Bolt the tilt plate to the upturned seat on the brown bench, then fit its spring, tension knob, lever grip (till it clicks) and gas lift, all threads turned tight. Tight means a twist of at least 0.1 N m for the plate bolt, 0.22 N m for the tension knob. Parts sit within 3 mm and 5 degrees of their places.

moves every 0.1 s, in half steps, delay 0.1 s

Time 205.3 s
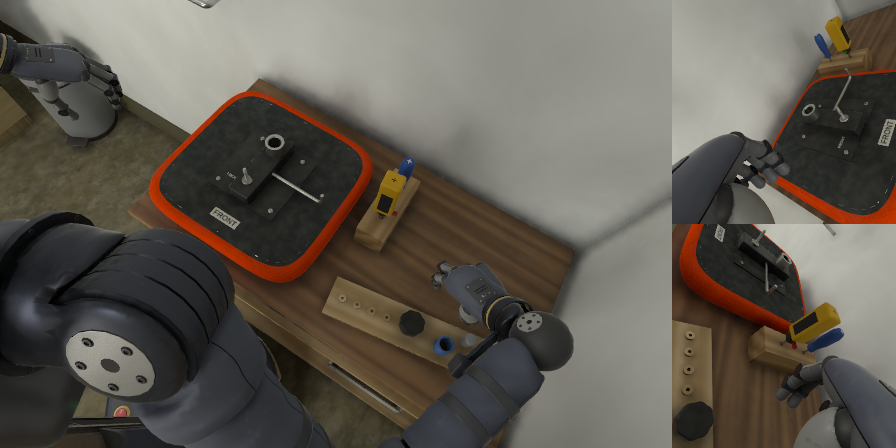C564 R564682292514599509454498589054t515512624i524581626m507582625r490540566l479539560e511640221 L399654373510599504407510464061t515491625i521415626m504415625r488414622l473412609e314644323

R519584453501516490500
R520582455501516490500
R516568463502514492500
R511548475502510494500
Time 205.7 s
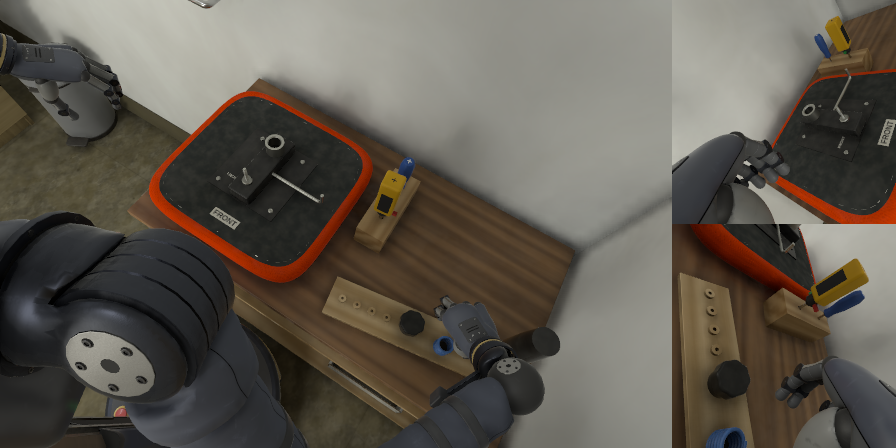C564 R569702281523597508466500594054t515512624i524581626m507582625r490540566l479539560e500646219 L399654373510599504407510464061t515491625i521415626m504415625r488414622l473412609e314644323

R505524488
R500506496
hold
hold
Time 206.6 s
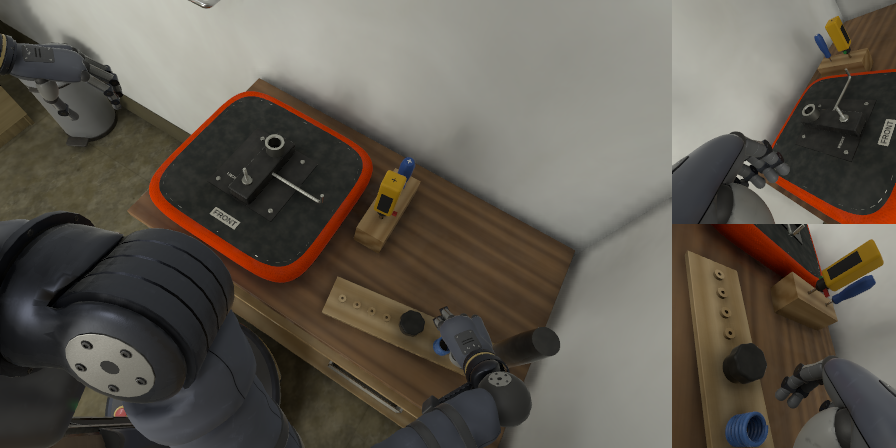C564 R569708280524597508467500595054t515512624i524581626m507582625r490540566l479539560e499647220 L399654373510599504407510464061t515491625i521415626m504415625r488414622l473412609e314644323

R500548502500502500500
R500538500
R500526498
R500512500
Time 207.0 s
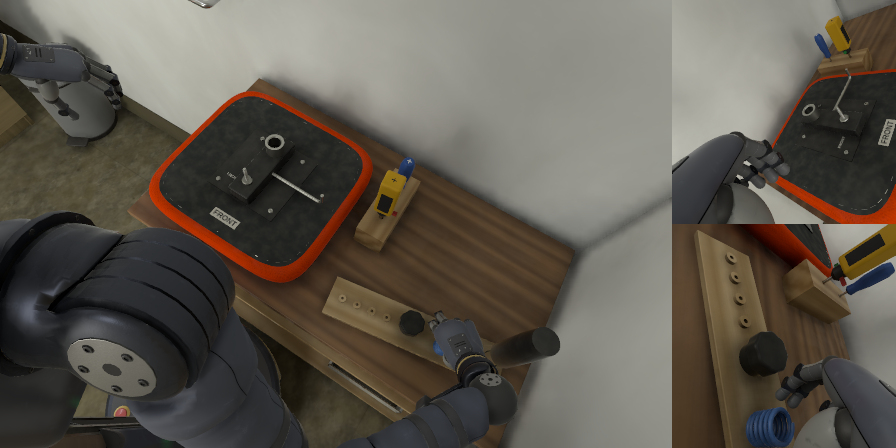C564 R570718280524597508468500595054t515512624i524581626m507582625r490540566l479539560e500650225 L399654373510599504407510464061t515491625i521415626m504415625r488414622l473412609e314644323

hold
hold
Rt500505500i500496500m500496500
Rt500513500i500488500m500489500
Ri500488500m500489500
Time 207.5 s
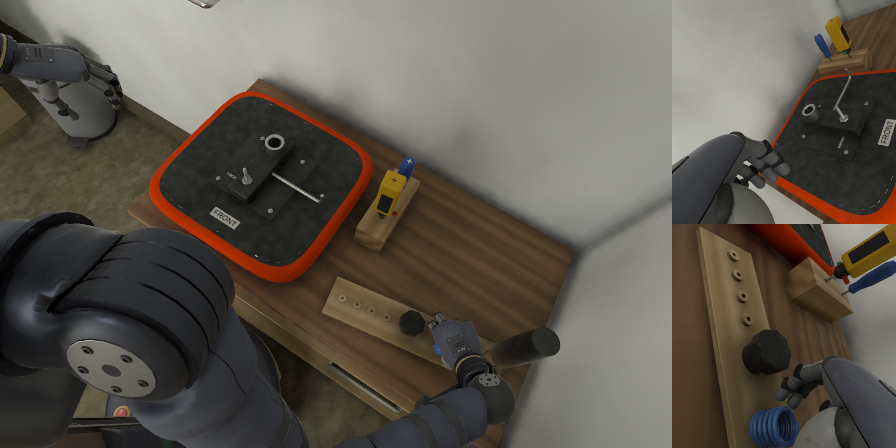C564 R570719280524597508468500595045t515517624i524577626m507577625r490540566l479539560e500650225 L399654373510599504407510464061t515491625i521415626m504415625r488414622l473412609e314644323

Rt500503500i500496500m500496501
Rt500503500i500498500m500499500r500500499l500500499
Rt501507498i499497499m500498499r500500497l500500497
Rt501509499i499495499m500496499l501500497
Rt500505499i500496499r500500497
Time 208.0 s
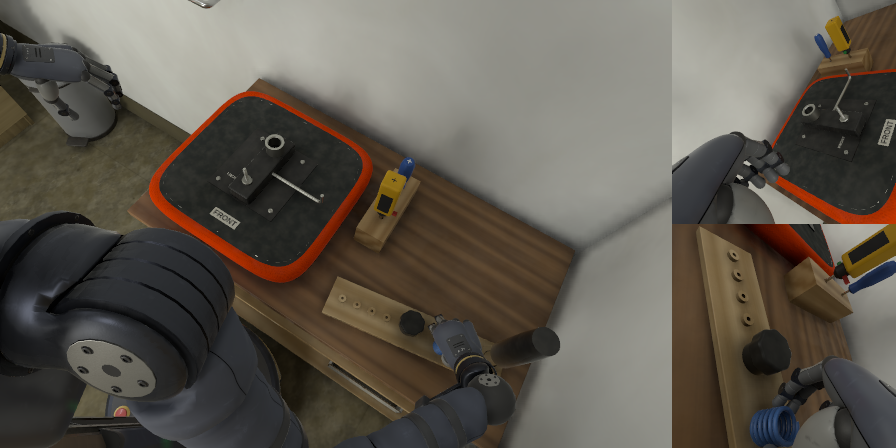C564 R570719280524597508468500595032t515523624i524571626m507571625r490540565l478539559e500650225 L399654373510599504407510464061t515491625i521415626m504415625r488414622l473412609e314644323

Rt500505499i500495499r500500497l501501497
Rt500506499
Rt501507499i499495499m500497500r500500497
Rr500500497l500500498
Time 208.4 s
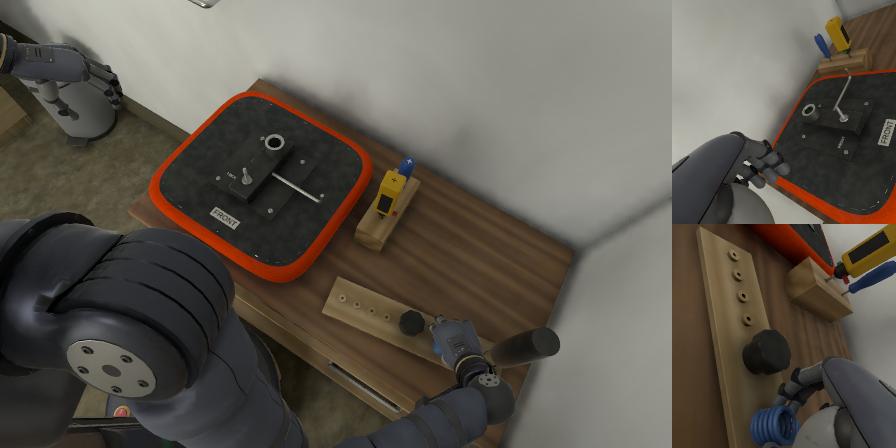C564 R570719280524597508468500595030t515524624i524570625m507570625r490540561l479540555e500650225 L399654373510599504407510464061t515491625i521415626m504415625r488414622l473412609e314644323

Rl500500498
hold
R500500502r499501498l500501498
hold
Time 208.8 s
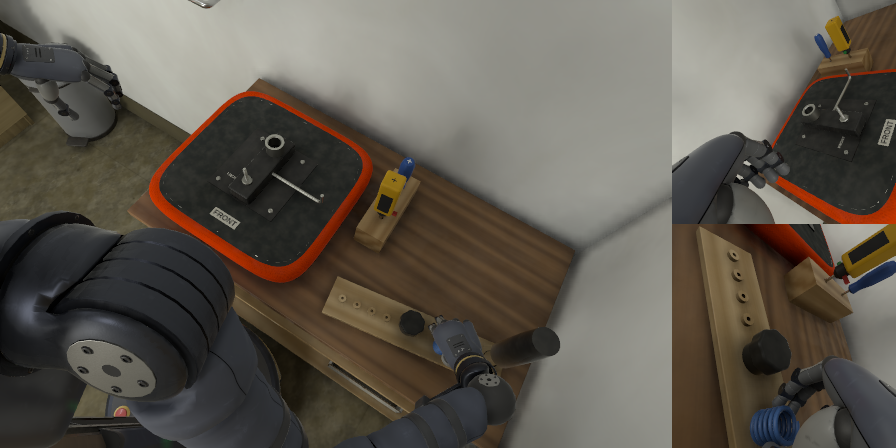C564 R570719280524597508468500595030t515524624i524570625m507569625r490540558l479540553e500650225 L399654373510599504407510464061t515491625i521415626m504415625r488414622l473412609e314644323

hold
Rm500498499r500502499
hold
R500484500
R500458500
R490440507500498500500
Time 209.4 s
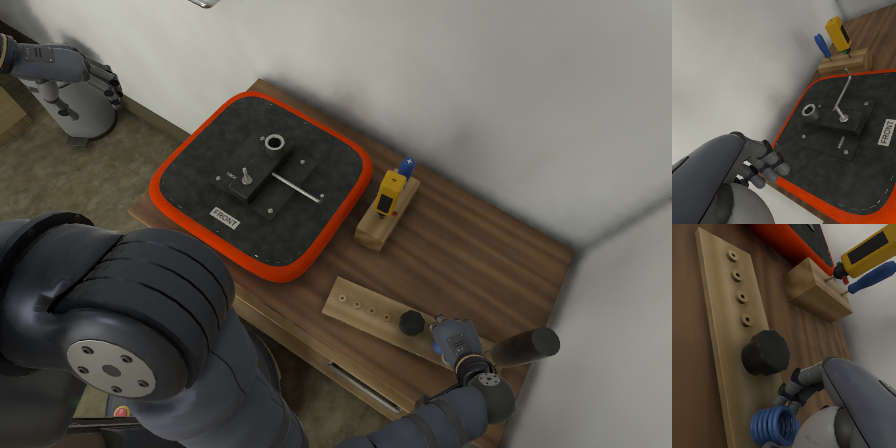C564 R570718280524597508468500595030t515524624i524570625m507569625r490542556l478541552e500650225 L399654373510599504407510464061t515491625i521415626m504415625r488414622l473412609e314644323

R471436522
R450446539500496500500t500509498i499494499m500497499
R433460552500494500500t500510498i499493499m500496499l500501499
R423472560t500511498e466512500
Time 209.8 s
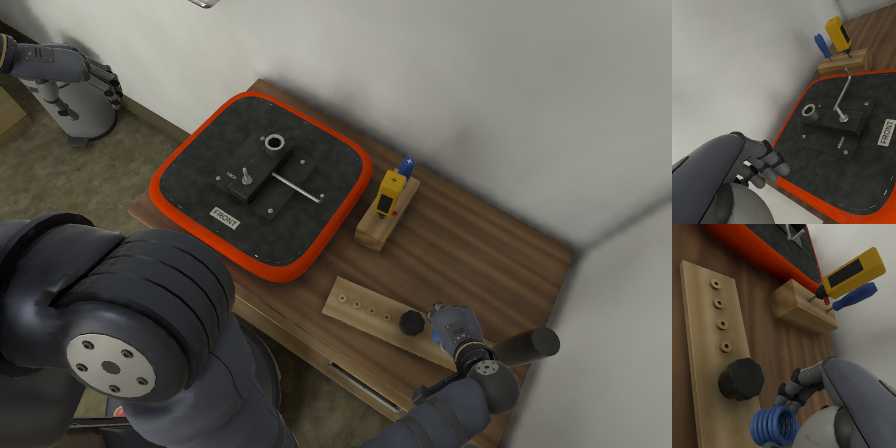C564 R564705285525597508467500594030t515524624i524570625m507569625r490543556l478541552e497648220 L399654373509599504407510464061t515491625i521415626m504415625r488414622l473412609e314644323

R421476564500496502500t501511498m499495499e466516506
R421476564502494502500
R421476562502494500500
R421476562500494500500
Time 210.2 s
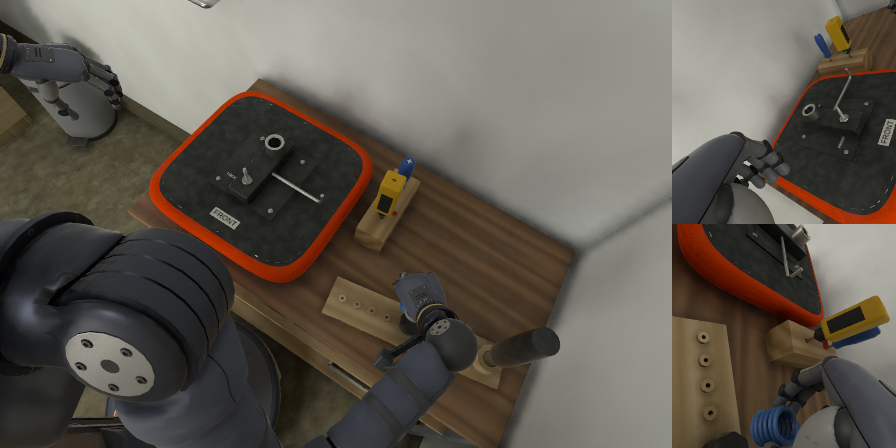C564 R547699299524597509463500593029t514525624i524569626m506569625r490543556l478542551e490651220 L399654373510599504407510464061t515491625i521415626m504415625r488414622l473412609e314644323

R419476563500494500500
R419476565500494500500e479520525
R419476565500494502500e480524531
R421474562502494502500e484522533
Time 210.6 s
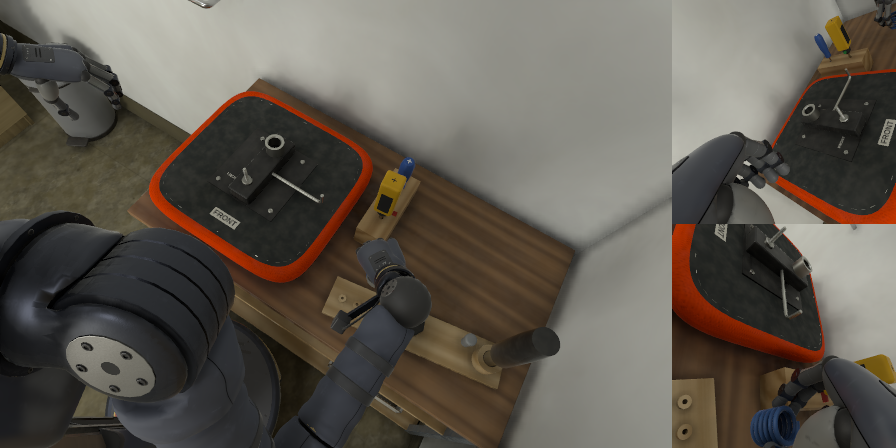C564 R529694313524597510459501591029t514525624i524569626m506568625r490543556l478542551e485654224 L399654373510599504407510464061t515491625i521415626m504415625r488414622l473412609e314644323

R421474562502494500500e484522537
R421474562500494500500e502516534
R421476562500494502500e516512533
R421476562500494502500
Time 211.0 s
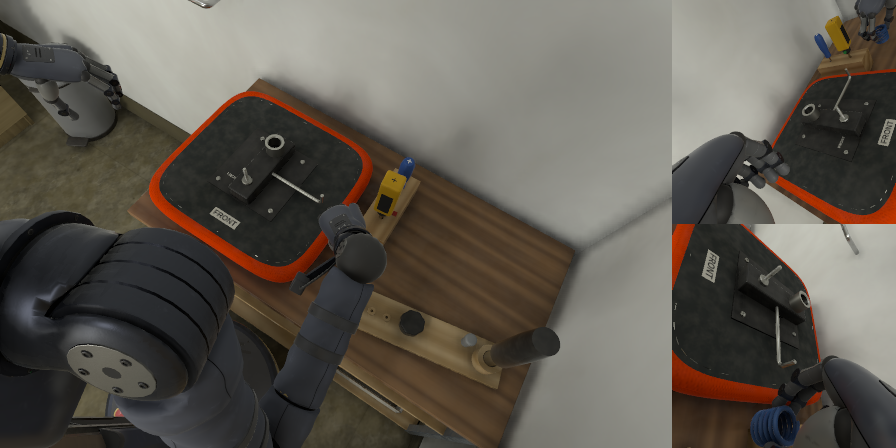C564 R509688329523597512455500589029t514525624i524569626m506568625r490543556l478542551e484659233 L399654373510599504407510464061t515491625i521415626m504415625r488414622l473412609e314644323

R421476562500494500500
R421474564502494500500e511516555
R419474563502494502500e511514559
R421476560500494502500e496516570
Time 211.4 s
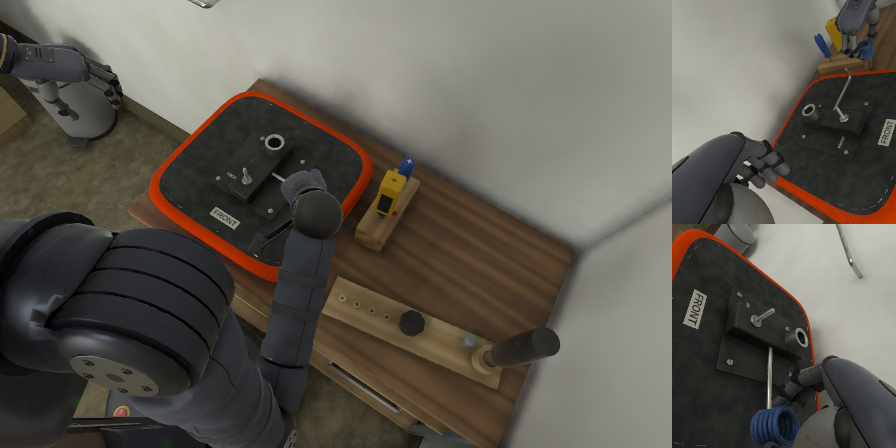C564 R494683341523597513451500587029t514525624i524569626m506568625r490543556l478542551e485662243 L399654373510599504407510464061t515491625i521415626m504415625r488414622l473412609e314644323

R421476562500494500500e504512576
R419474565500494500500e506508578
R421474562500494502500e510502582
R427482558502494502500e512498575
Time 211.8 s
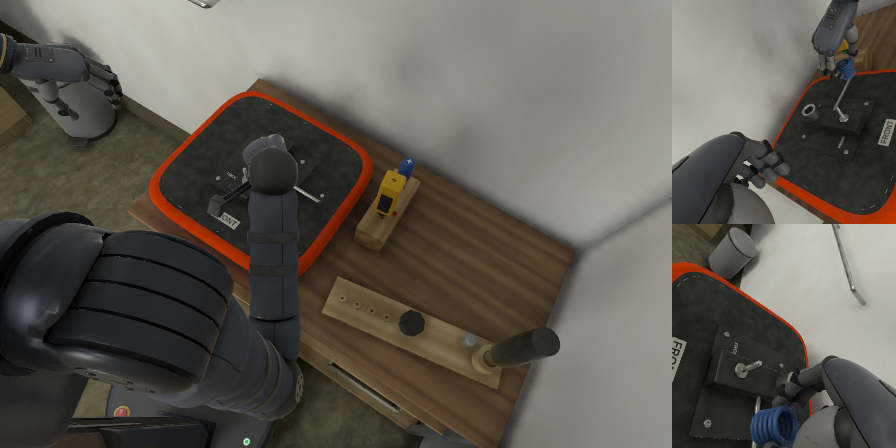C564 R474677357522597513447500585029t514525624i524569626m506568625r490543556l478542551e486665264 L399654373510599504407510464061t515491625i521415626m504415625r488414622l473412609e314644323

R439496549e513496561
R456512534500498500500e502498536
R481530515
R496530502
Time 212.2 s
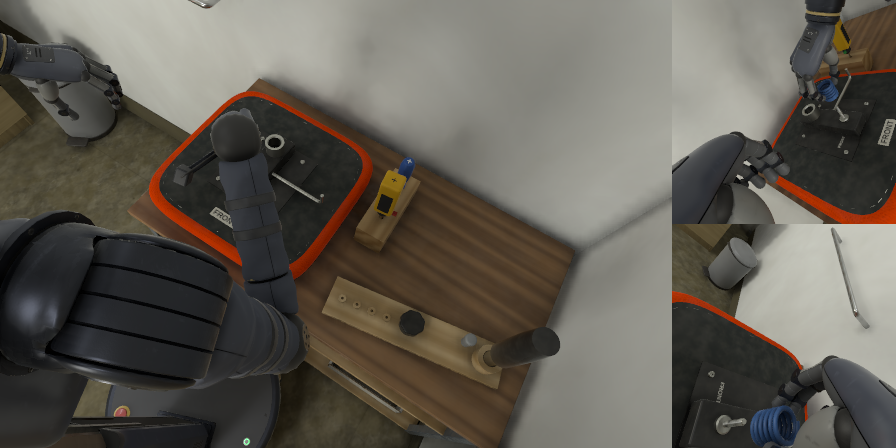C564 R463678366522597514445501583029t514525624i524569626m506568625r490543556l478542551e487665272 L399654373510599504407510464061t515491625i521415626m504415625r488414622l473412609e314644323

R500516496
hold
hold
hold
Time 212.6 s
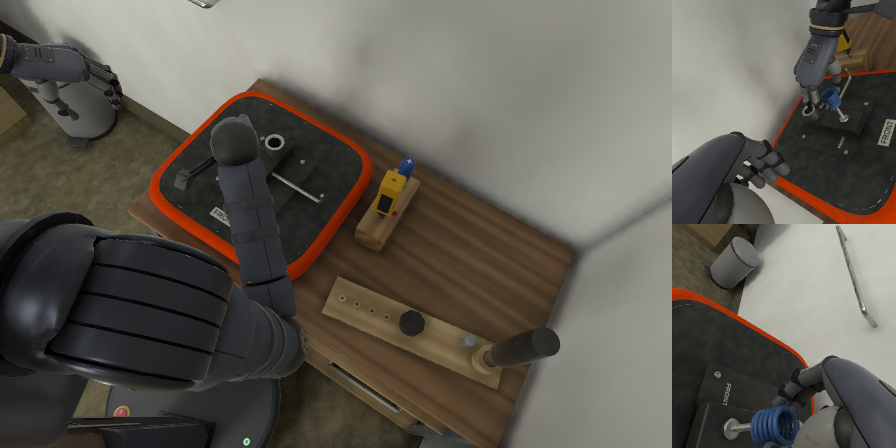C564 R462681366522597514445500583029t514525624i524569626m506568625r490543556l478542551e487665271 L399654373510599504407510464061t515491625i521415626m504415625r488414622l473412609e314644323

R498516500
R496536500
R496546500
R498548500
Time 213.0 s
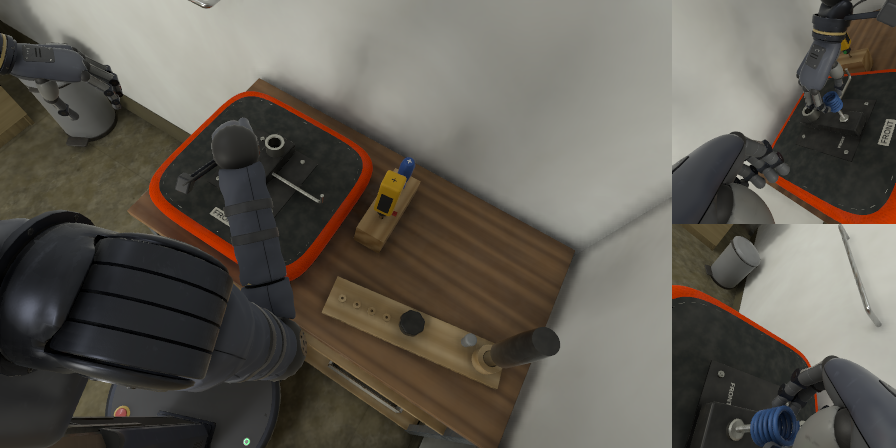C564 R462685366522597514445500583029t514525624i524569626m506568625r490543556l478542551e486665269 L399654373510599504407510464061t515491625i521415626m504415625r488414622l473412609e314644323

R500540500
R500530500
R500522498
R500518498
